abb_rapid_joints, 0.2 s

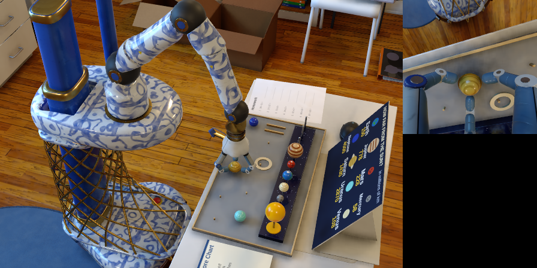R joints 6 38 -1 120 4 21 -54, 469 -47 25, 0 1 -100, 73 68 0, 48, tips 0 -32 133, 28 16 132, -27 16 132. Torso joints 518. Camera 782 -1259 1378, -24 68 -69, 95 31 -3
MoveAbsJ [5.9,38.0,-1.4,120.1,3.9,20.8,-53.7], vmax, fine, tool0;
g_MoveTo 47.8;
Set_thumb [0.0,-31.8,132.9];
Set_index [27.7,16.1,132.4];
Set_middle [-27.4,16.2,132.4];
Set_torso [517.5];

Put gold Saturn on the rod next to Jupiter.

g_MoveTo 40.0;
Set_thumb [0.0,-27.8,132.9];
Set_index [23.7,13.1,132.4];
Set_middle [-23.4,13.2,132.4];
